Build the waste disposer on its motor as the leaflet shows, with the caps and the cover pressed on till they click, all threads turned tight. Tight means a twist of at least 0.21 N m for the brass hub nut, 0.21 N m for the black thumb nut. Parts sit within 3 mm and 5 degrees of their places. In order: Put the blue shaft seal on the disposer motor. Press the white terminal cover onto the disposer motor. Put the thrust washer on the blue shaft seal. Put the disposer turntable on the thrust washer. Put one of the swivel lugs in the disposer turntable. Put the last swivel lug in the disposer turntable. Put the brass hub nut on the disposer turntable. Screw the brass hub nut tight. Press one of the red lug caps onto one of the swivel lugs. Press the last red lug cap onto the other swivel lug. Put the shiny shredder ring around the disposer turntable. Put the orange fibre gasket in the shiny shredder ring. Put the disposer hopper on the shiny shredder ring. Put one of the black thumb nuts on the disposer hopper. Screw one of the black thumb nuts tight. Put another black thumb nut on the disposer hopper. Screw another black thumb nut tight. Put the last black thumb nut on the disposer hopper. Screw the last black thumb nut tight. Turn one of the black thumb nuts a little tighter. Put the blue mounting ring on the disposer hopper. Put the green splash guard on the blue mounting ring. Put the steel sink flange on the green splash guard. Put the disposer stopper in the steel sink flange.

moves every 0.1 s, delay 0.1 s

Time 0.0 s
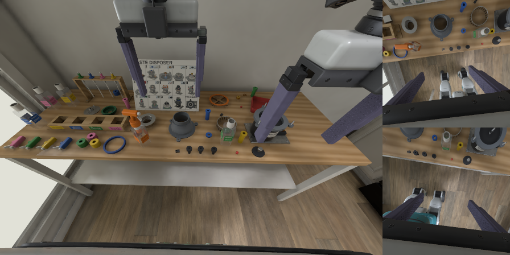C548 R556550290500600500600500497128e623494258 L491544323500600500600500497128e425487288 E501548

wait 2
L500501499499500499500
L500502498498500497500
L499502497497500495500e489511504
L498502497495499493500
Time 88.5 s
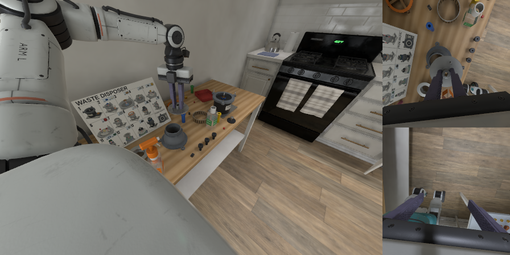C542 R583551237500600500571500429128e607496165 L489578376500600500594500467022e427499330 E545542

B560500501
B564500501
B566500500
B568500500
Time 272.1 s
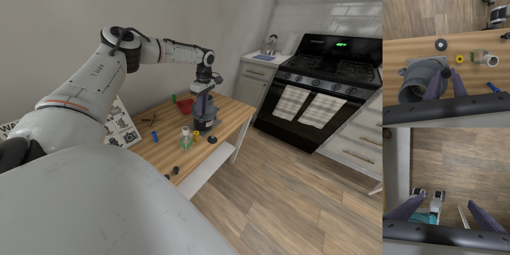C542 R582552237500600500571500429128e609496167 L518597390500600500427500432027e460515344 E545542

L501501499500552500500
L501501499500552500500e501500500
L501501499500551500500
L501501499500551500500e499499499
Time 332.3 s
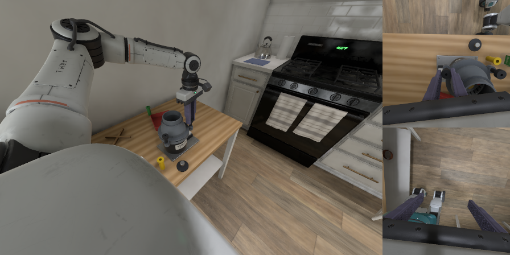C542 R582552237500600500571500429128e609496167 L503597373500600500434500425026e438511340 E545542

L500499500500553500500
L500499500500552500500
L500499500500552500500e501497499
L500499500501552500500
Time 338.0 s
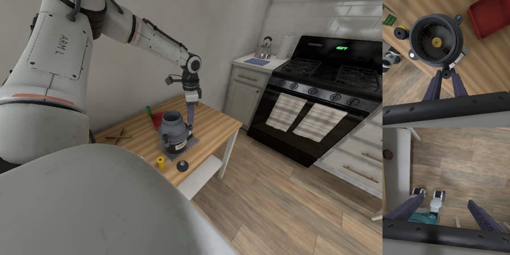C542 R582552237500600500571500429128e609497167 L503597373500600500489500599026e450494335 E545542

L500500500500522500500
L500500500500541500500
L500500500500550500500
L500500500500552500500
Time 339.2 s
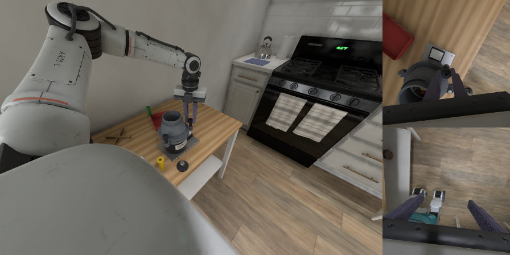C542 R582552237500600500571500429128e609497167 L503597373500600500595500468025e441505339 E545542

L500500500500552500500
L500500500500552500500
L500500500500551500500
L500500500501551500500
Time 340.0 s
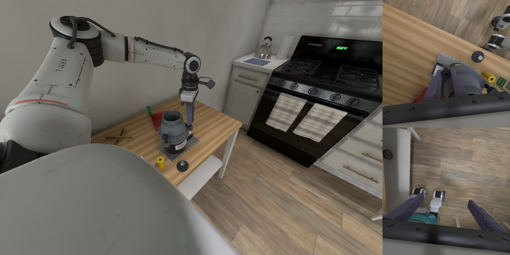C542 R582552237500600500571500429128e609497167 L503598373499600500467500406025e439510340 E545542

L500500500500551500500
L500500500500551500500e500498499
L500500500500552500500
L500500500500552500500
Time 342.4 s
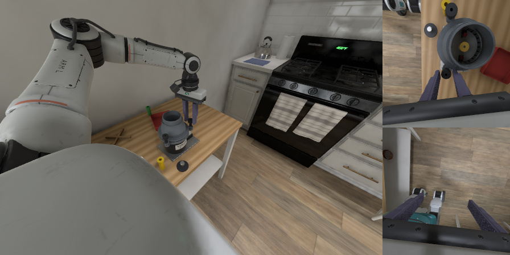C542 R582552237500600500571500429128e609496167 L503598373500600500411500546035e439511340 E545542

L500500499500449500500
L500500500500449500500
L500500500500448500500
L500500500500448500500
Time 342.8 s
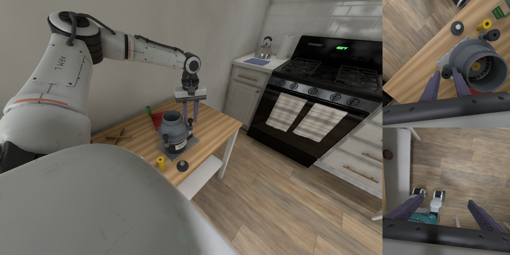C542 R582552237500600500571500429128e609496167 L503598373500600500405500470035e440508340 E545542

L500500500500449500500
L500500500500449500500
L500500500500448500500
L500499500500448500500
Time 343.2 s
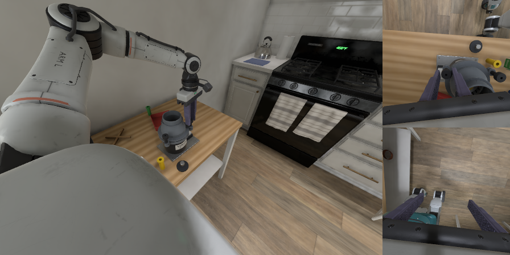C542 R582552237500600500571500429128e609496167 L503598373500600500454500411035e441505339 E545542

L500500500500449499500
L500500500500449500500
L500500500500448500500
L500500500500448500500
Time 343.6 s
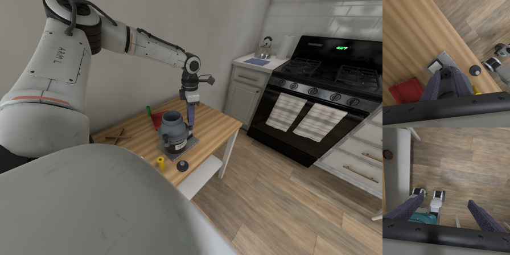C542 R582552237500600500571500429128e609496167 L503598373500600500531500405035e443502338 E545542

L500500499500449499500
L500500500500449499500
L500500500500449500500
L500500500500448500500e506495498
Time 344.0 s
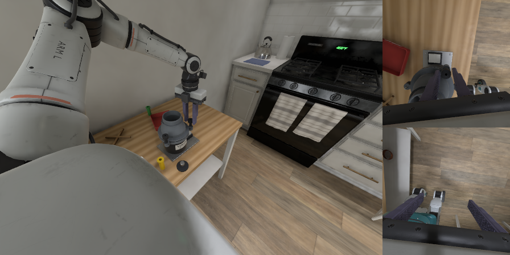C542 R582552237500600500571500429128e609496167 L503598373500600501589500455035e446498336 E545542

L500500500500448500500e501499500
L500500500500449499500e500500500
L500500501500449499500e498502501
L500500500500448500500
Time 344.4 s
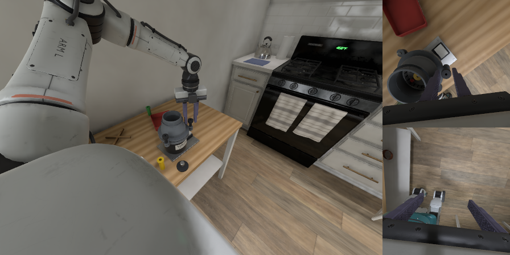C542 R582552237500600500571500429128e609496167 L503598373500600501595500532035e447497336 E545542

L500500500500448500500e500500500
L500499500500449499500
L499500500500449499500e499500500
L500500500500449500500
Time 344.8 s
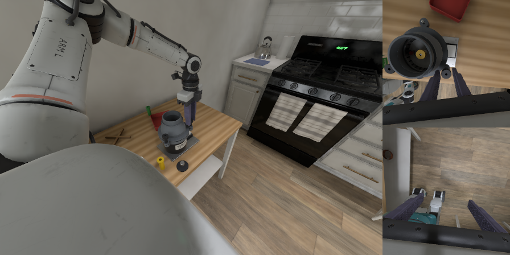C542 R582552237500600500571500429128e609496167 L503598373500600500544500590035e448496336 E545542

L500501500500460500500e503497499
L501500500500481500500
hold
hold
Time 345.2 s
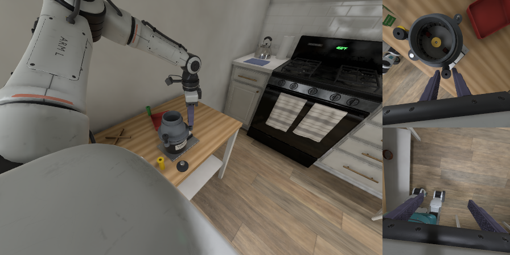C542 R582552237500600500571500429128e609497167 L503598373500600500490499600035e448496335 E545542

hold
L500500500500500500465
hold
hold
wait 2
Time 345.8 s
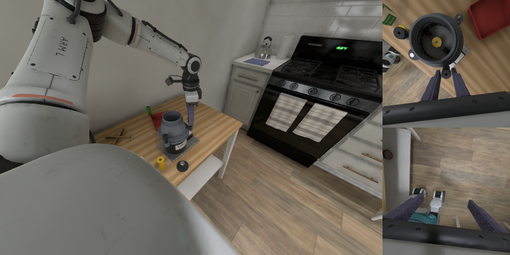C542 R582552237500600500571500429128e609497167 L503598373500600500489500599025e449496335 E545542

hold
L500500500500512500500
L500500500500533500500
L500500500500547500500
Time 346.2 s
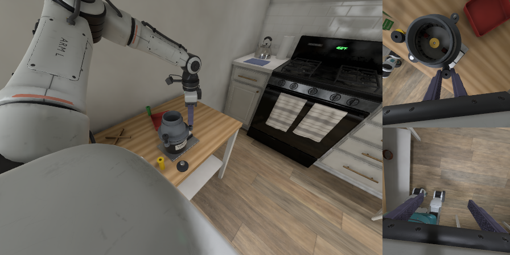C542 R582552237500600500571500429128e609497167 L503598373500600500504500600025e448496336 E545542

L500500500500551500500
L500500500500552500500
L500499500500552500500
L500499500500552500500
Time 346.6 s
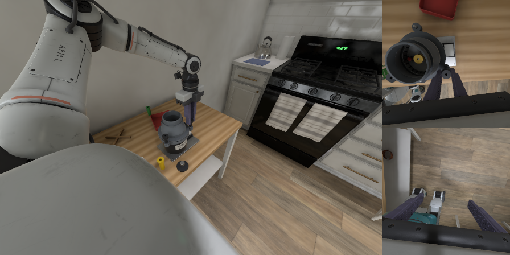C542 R582552237500600500571500429128e609497167 L503598373500600500573500568025e444501337 E545542

L500499500500552500500
L500499500500551500500
L500499500500551501500
L500499500501552501500
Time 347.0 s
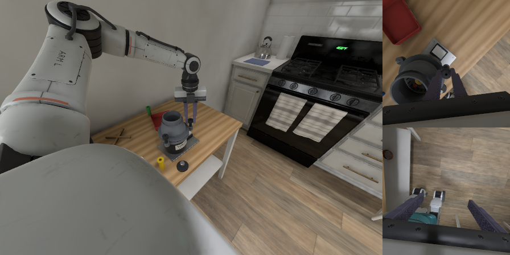C542 R582552237500600500571500429128e609497167 L503598373500600500600500496025e441505339 E545542

L500499500501552500500
L500499500500552500500
L500499500501552501500
L501499500501552500500
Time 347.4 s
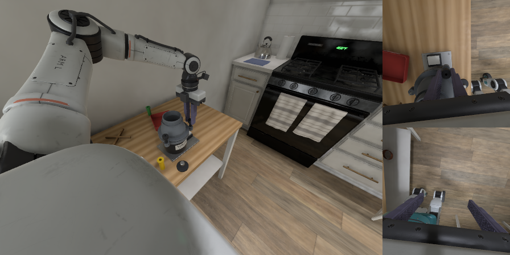C542 R582552237500600500571500429128e609497167 L503598373500600500567500426025e440508339 E545542

L501499500500552500500
L501499500501552500500
L501499500501552500500
L501499500501552500500
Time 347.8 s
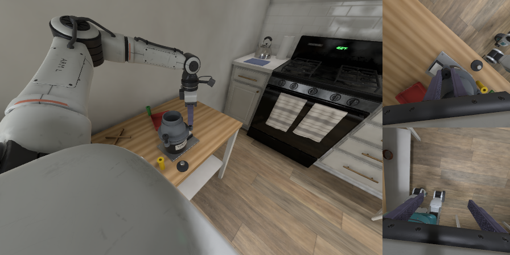C542 R582552237500600500571500429128e609497167 L503598373500600500494500400025e439510340 E545542

L501499500501551500500
L501499500501551500500e500498499
L501499500501552500500
L501499500501552500500
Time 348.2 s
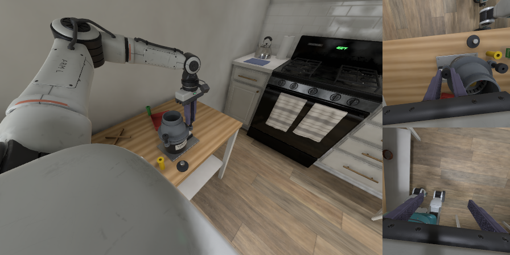C542 R582552237500600500571500429128e609496167 L503598373500600499425500434025e439511340 E545542

L500499500501552500500
L500499499501552500500e499498499
L500499499501552500500
L500499499501552500500
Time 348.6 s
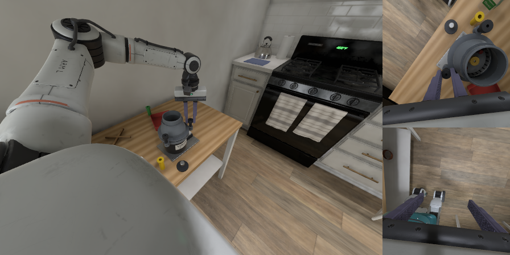C542 R582552237500600500571500429128e609496167 L503598373500600500400500507025e439511340 E545542

L500499499501552500500
L500499499500540500500
L500499500500519500500
hold
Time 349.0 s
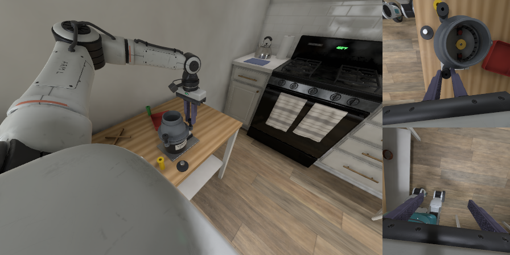C542 R582552237500600500571500429128e609496167 L503598373500600500425500566025e438512340 E545542

hold
L500499499500500500510
hold
hold
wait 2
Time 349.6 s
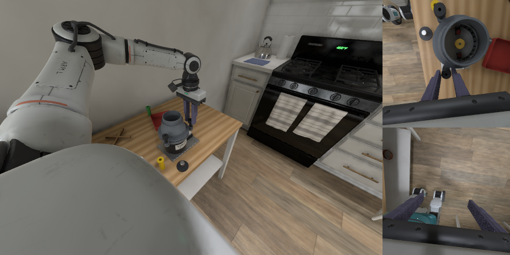C542 R582552237500600500571500429128e609496167 L503598373500600500426500567035e438512341 E545542

hold
L500501501500496500500
L500501500500478500500
L500500500500458500500
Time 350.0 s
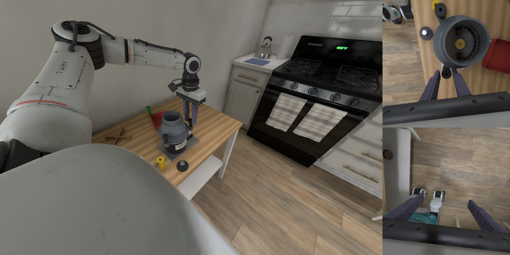C542 R582552237500600500571500429128e609496167 L503598373500600500424500565035e438512341 E545542

L500500500500450500500
L500500500500449500500
L500500500500448499500
L500500500500448500500
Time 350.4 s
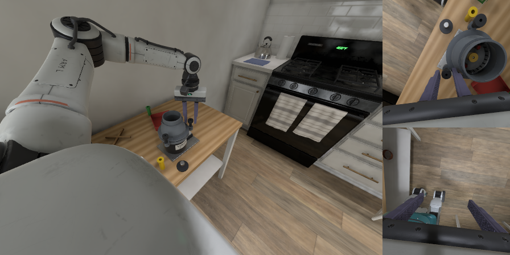C542 R582552237500600500571500429128e609496167 L503598373500600500400500501035e439510340 E545542

L500500500500448500500
L500500500500448500500
L499500500500449500500
L500499501500449500500
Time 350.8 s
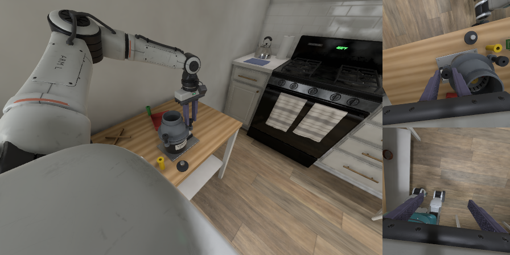C542 R582552237500600500571500429128e609496167 L503598373500600500429500429035e440508339 E545542

L501500500500448500500
L500500500500448500500
L500500500500448500500
L500500499500448500500
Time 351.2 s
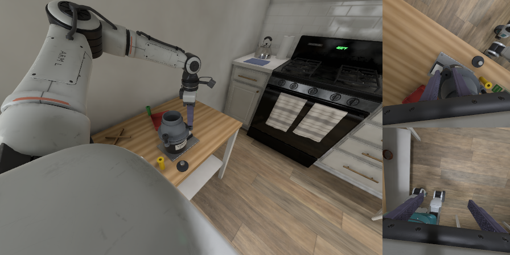C542 R582552237500600500571500429128e609496167 L503598373500600500491500400035e442504339 E545542

L500500500500449500500
L500500500500449499500
L500500500500448499500
L500500500500448500500
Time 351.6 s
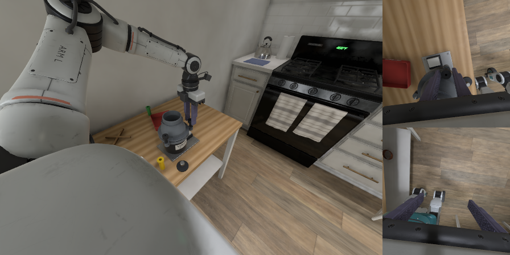C542 R582552237500600500571500429128e609496167 L503598373500600500572500430035e444501337 E545542

L500500500500449500500e511487495
L500500500500449500500e507492497
L500499500500448499500
L500500500500448499500e498501500
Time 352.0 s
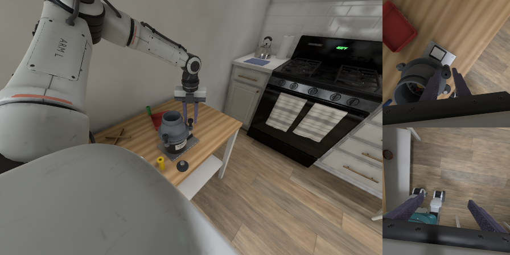C542 R582552237500600500571500429128e608496167 L503598373500600501600500502035e447497336 E545542

L500500500500448500500
L499501500499448500500e500502501
L500499500500449499500e498502501
L500500500500449499500e498502501
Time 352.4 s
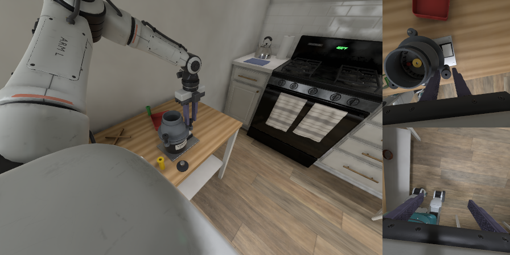C542 R582552237500600500571500429128e608496167 L503598373500600500568500573035e448496336 E545542

L501500500500448500500
L500500500500452500500
L500499500500470500500
hold
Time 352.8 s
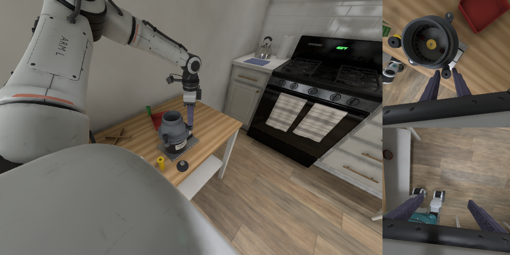C542 R582552237500600500571500429128e608496167 L503598373500600500498500600035e449495335 E545542

hold
hold
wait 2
L500501500500500500465
hold
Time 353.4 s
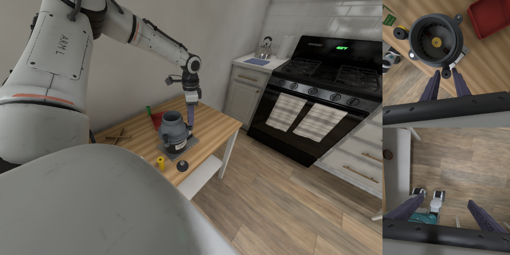C542 R582552237500600500571500429128e609496167 L503598373500600500490500599035e450494335 E545542

L500500500
hold
hold
hold
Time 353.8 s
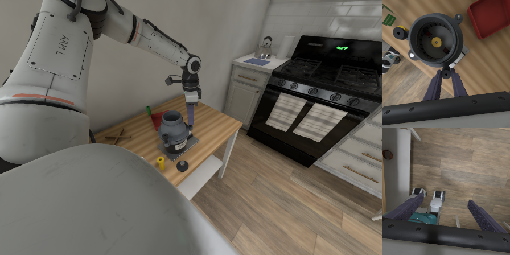C542 R582552237500600500571500429128e609496167 L503598373500600500489500599025e450494335 E545542

L500500500500512500500
L500500500500533500500
L500500500500547500500
L500500500500551500500
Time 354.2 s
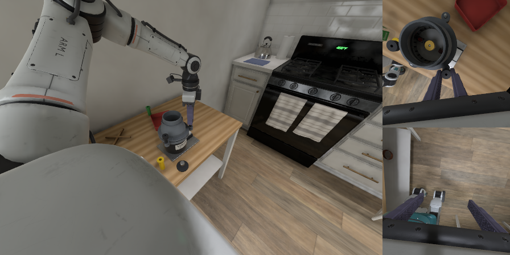C542 R582552237500600500571500429128e609496167 L503598373500600500522500597025e448496336 E545542

L500499500500551500500
L500499500500551500500
L500499500500551500500
L500499500500551500500
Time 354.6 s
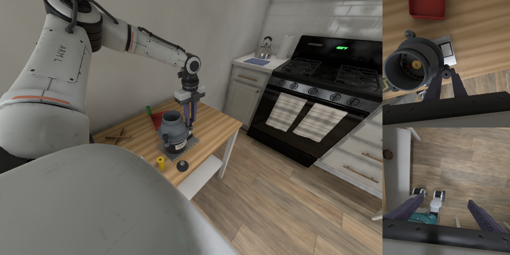C542 R582552237500600500571500429128e609496167 L503598373500600500579500561025e444501337 E545542

L500499500500552500500
L500499500501552500500
L500499500501551500500
L500499500501551500500
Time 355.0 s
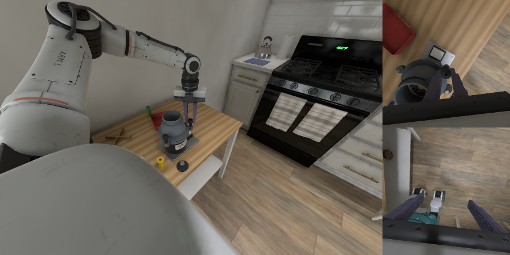C542 R582552237500600500571500429128e609496167 L503598373500600500597500477025e441505339 E545542

L500499500501552500500
L500499500501552500500
L500499500501552500500
L500499500501551500500
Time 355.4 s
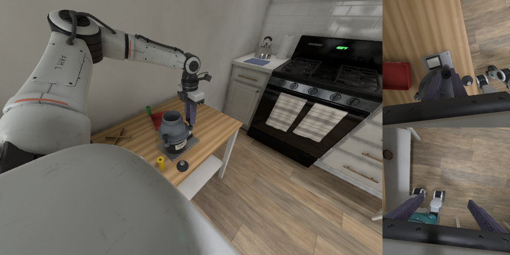C542 R582552237500600500571500429128e609496167 L503598373500600500552500415025e440508339 E545542

L500499500501551500500
L501499500501552500500
L501499500501552500500
L500499500501551500500
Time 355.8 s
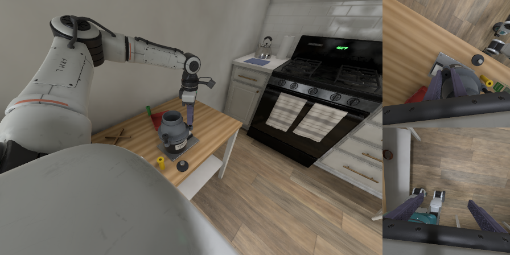C542 R582552237500600500571500429128e609496167 L503598373500600499476499403025e439510340 E545542

L500499500501551500500
L500499500501552500500e500497499
L500499500501552500500
L500499500501552500500
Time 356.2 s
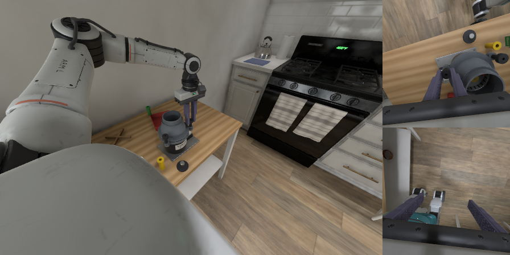C542 R582552237500600500571500429128e609496167 L503598373500600500414499448025e439511340 E545542

L500499500501551500500
L500499500501551500500e499498499
L500499500501552500500
L500499500500552500500
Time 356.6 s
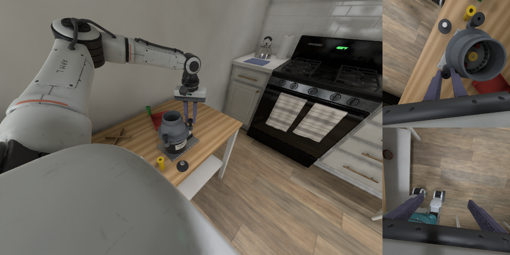C542 R582552237500600500571500429128e609496167 L503598373500600500403500524025e439511340 E545542

L500499500500540500500
L500499500500519500500
hold
hold
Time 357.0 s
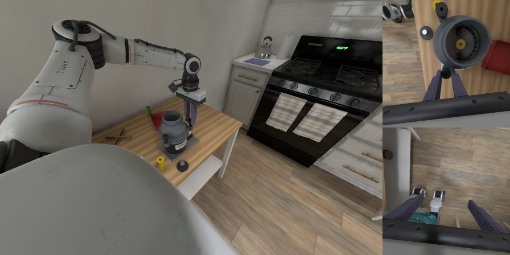C542 R582552237500600500571500429128e609496167 L503598373500600500424500565025e438512341 E545542

L500499500500500500510
hold
hold
hold
hold
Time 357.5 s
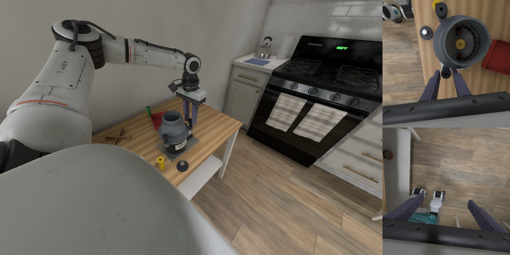C542 R582552237500600500571500429128e609496167 L503598374500600500424500565035e438512341 E545542

hold
L500501499500496500500
L500501499500478500500
L500500500500459500500
L500500501500450499500
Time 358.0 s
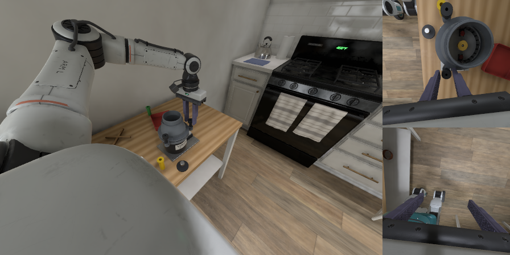C542 R582552237500600500571500429128e609496167 L503598373500600500416500554035e439512340 E545542

L500500501501448499500
L500500499500448500500
L500499499500449500500
L500499501500449500500
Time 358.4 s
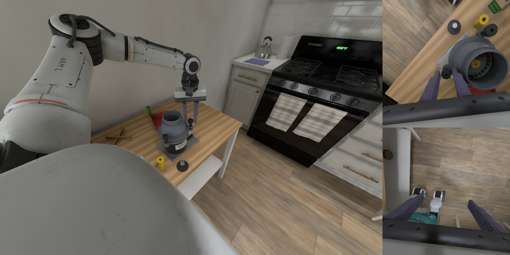C542 R582552237500600500571500429128e609496167 L503598373500600500402500479035e439509340 E545542

L500500500500448500500
L500500500500448500500
L500500500500449500500
L500500500500449500500
